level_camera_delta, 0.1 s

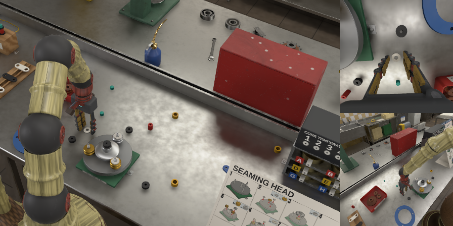R -263 1446 1246, 0 100 0, -86 0 50, 44. Base. Camera 1467, 4 73 68, 100 -5 0

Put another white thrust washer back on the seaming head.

R500501499500500500475 B500500500
